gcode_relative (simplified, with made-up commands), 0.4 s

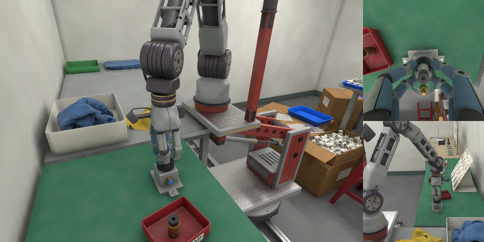R 647 333 96, 0 0 -100, -3 -100 0, 26, tips 19 -20 146, 18 22 146, -18 21 146, -18 -22 146. Camera 798 779 433, -36 -81 -45, -92 40 1

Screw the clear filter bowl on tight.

G91 G1 X-0.1 Y0.4 Z0.4 A0.1 B0.1 C-26.7 S29.3
M100 (thumb) 1.2 -18.2 5.6
M100 (index) -1.0 25.6 10.2
M100 (middle) -1.0 24.5 10.1
M100 (ring) -1.0 -25.4 10.2
